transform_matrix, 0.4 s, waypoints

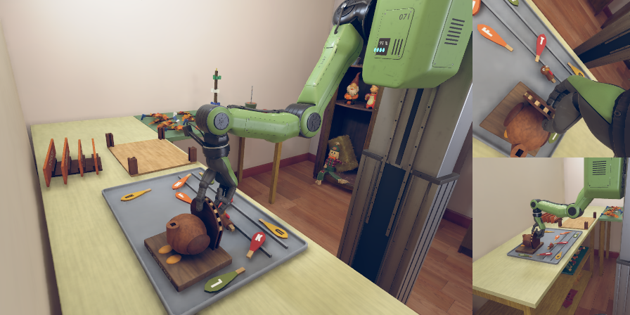R 566 -80 122, 51 27 -81, -81 -15 -56, 32, tips 15 23 124, 24 69 125, 6 71 125, -10 40 66. Base. Camera 796 454 495, -46 -81 -37, -88 47 6
matrix: 0.276 -0.812 0.514 0.566 -0.951 -0.154 0.268 -0.080 -0.139 -0.563 -0.815 0.122; gripper: 0.032; thumb: 0.015 0.023 0.124; index: 0.024 0.069 0.125; middle: 0.006 0.071 0.125; ring: -0.010 0.040 0.066
base: 0.000 0.000 0.000

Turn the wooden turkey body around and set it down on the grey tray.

matrix: 0.276 -0.812 0.514 0.567 -0.951 -0.152 0.270 -0.080 -0.141 -0.564 -0.814 0.118; gripper: 0.028; thumb: 0.015 0.021 0.124; index: 0.024 0.064 0.125; middle: 0.006 0.065 0.125; ring: -0.010 0.040 0.067
